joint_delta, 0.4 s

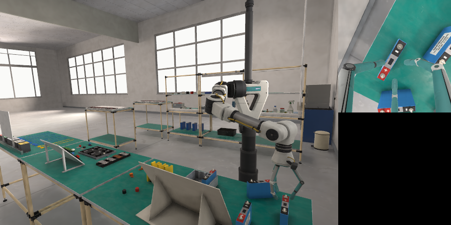R joints 80 21 -97 60 -93 76 -21, 629 -65 131, 0 1 -100, -49 -87 0, 58, tips 0 -35 199, 31 17 199, -30 18 199. Torso joints 543. Base. Camera 1419 -467 622, -99 -10 -14, -9 99 -4

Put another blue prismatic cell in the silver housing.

R486486496477493488494501t500500500i500500500m500500500 B500500500
